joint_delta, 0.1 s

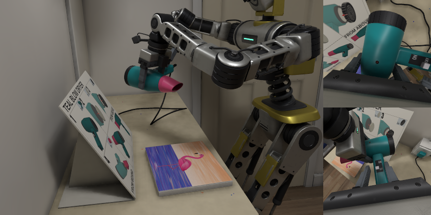R joints 106 38 -90 123 71 -65 -128, 446 -23 1078, 56 39 -73, 63 -77 7, 40. L joints 80 23 -62 92 -106 99 12, 503 52 1020, 21 -18 -96, -77 -63 -5, 77. Torso joints 395. Base. Camera 631 991 1248, -16 -93 -32, -98 19 -4

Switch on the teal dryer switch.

R494497497497491504502496 L500501502502501500501490 B500500500
